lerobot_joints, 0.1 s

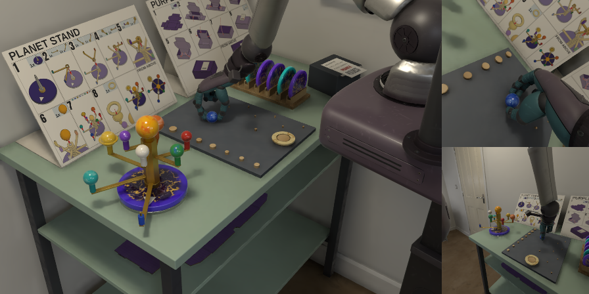R joints 8 68 -2 90 -71 -25 38, 606 -9 32, 0 0 -100, 88 48 0, 27, tips 15 25 124, 24 66 126, 6 67 125, -10 40 65, -21 39 59. Torso joints 863. Base. Camera -308 833 764, 60 -57 -56, -69 -72 0
{"j1.pos": 8.3, "j2.pos": 67.5, "j3.pos": -1.8, "j4.pos": 89.8, "j5.pos": -70.9, "j6.pos": -24.7, "j7.pos": 38.2, "grip.pos": 28, "thumb_x.pos": 14.6, "thumb_y.pos": 24.6, "thumb_z.pos": 124.2, "index_x.pos": 24.0, "index_y.pos": 65.5, "index_z.pos": 125.6, "middle_x.pos": 6.4, "middle_y.pos": 66.8, "middle_z.pos": 124.6, "ring_x.pos": -9.8, "ring_y.pos": 40.4, "ring_z.pos": 65.3, "little_x.pos": -21.3, "little_y.pos": 39.0, "little_z.pos": 58.8, "t1.pos": 863.4, "forward.pos": 0.0, "left.pos": 0.0, "turn_left.pos": 0.0}

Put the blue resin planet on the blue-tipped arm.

{"j1.pos": 8.4, "j2.pos": 66.9, "j3.pos": -1.7, "j4.pos": 90.2, "j5.pos": -71.5, "j6.pos": -24.5, "j7.pos": 38.8, "grip.pos": 12, "thumb_x.pos": 15.6, "thumb_y.pos": 28.6, "thumb_z.pos": 123.2, "index_x.pos": 23.7, "index_y.pos": 62.7, "index_z.pos": 125.0, "middle_x.pos": 6.4, "middle_y.pos": 67.1, "middle_z.pos": 125.2, "ring_x.pos": -9.8, "ring_y.pos": 40.4, "ring_z.pos": 63.0, "little_x.pos": -21.3, "little_y.pos": 40.0, "little_z.pos": 56.7, "t1.pos": 863.4, "forward.pos": 0.0, "left.pos": -0.1, "turn_left.pos": 0.0}
